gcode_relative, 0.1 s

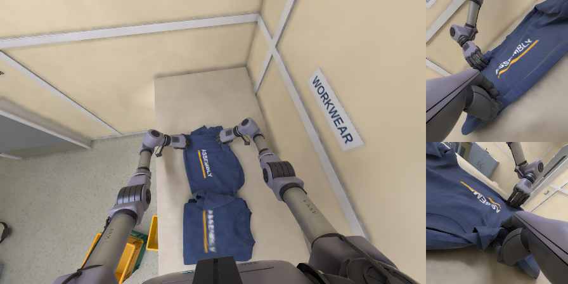R 528 -113 14, 0 8 -100, 0 100 8, 3, tips 17 49 116, 22 65 123, 5 69 123, -13 72 122, -33 72 109. L 523 144 19, 5 -10 -99, 0 100 -10, 0, tips 17 -46 121, 22 -60 126, 5 -57 125, -11 -51 122, -29 -52 109. Base. Camera 216 -6 868, 36 -4 -93, -11 -99 0

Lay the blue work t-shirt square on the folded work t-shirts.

T1 G91 G1 X-0.4 Y0.9 Z0.4 A0.4 B0.0 C0.0 S17.7
T1 M100 (thumb) -1.0 -13.3 4.2
T1 M100 (index) 1.0 6.3 1.7
T1 M100 (middle) 0.0 3.1 1.2
